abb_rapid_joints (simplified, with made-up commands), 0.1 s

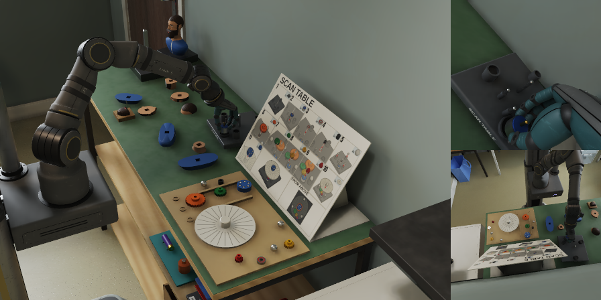R joints -41 41 -45 89 43 33 -20, 591 82 56, -10 0 -99, 99 1 -10, 20, tips 13 21 104, 21 54 106, 5 54 105. Torso joints 517. Base. Camera -102 -1350 1037, 36 75 -56, 90 -44 0
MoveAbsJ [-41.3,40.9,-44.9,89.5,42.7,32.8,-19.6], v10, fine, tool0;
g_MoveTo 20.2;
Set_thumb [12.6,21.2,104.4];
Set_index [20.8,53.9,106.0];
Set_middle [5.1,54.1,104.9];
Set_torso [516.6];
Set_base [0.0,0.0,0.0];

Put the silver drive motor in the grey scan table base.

MoveAbsJ [-40.0,42.9,-44.8,86.0,42.4,37.1,-17.9], v150, fine, tool0;
g_MoveTo 5.2;
Set_thumb [15.5,42.1,98.4];
Set_index [18.4,41.0,101.8];
Set_middle [4.6,45.5,101.4];
Set_base [-0.1,-0.1,0.0];
